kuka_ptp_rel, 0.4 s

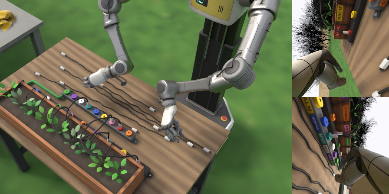R joints 48 44 -94 86 6 -91 77, 637 -381 86, -4 -76 -65, 99 -14 10, 9, tips 16 33 134, 16 69 135, 7 47 80, -11 43 71. L joints 68 27 -110 88 30 -99 88, 642 201 119, -3 75 -66, -99 -9 -5, 9, tips 15 -32 134, 16 -68 136, 7 -47 80, -11 -44 71. Torso joints 868. Base. Camera 1370 541 1340, -52 -38 -77, -61 79 2

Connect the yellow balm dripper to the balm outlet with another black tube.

R: PTP_REL {A1 0.39, A2 -0.44, A3 -6.28, A4 -5.88, A5 -1.64, A6 2.37, A7 -7.97}
R: GRIP(9.4)
L: PTP_REL {A1 -2.53, A2 -7.72, A3 -7.22, A4 -12.33, A5 0.81, A6 1.63, A7 -7.71}
SET_torso({t1 -1.0})
